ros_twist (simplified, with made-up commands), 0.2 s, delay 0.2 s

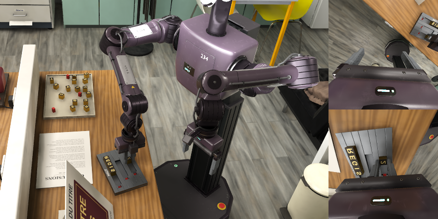R 472 12 854, 0 0 -100, -96 27 0, 21. L 457 333 1126, 0 0 -100, 0 -100 0, 110. Base. Camera 1175 827 2029, -56 -52 -64, -74 67 10

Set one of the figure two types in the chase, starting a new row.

right_twist: {linear: {x: 0.003, y: 0.001, z: -0.002}, angular: {x: 0.00, y: 0.00, z: 0.00}}
right_gripper: {position: 0.033}
left_twist: {linear: {x: 0.000, y: 0.000, z: 0.000}, angular: {x: 0.00, y: 0.00, z: 0.00}}
left_gripper: {position: 0.110}
cmd_vel: {linear: {x: 0.000, y: 0.000}, angular: {z: 0.00}}
